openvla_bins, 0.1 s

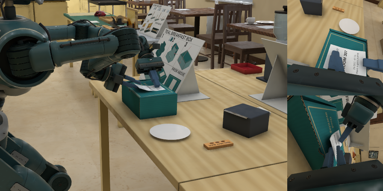R -29 -45 1548, 86 30 41, 39 -91 -14, 10. L 55 -47 1579, 31 84 -44, -91 13 -39, 0. Base. Camera 543, 0 -95 -31

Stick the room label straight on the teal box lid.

128 128 128 128 128 128 23 128 123 126 128 128 128 0 128 128 128
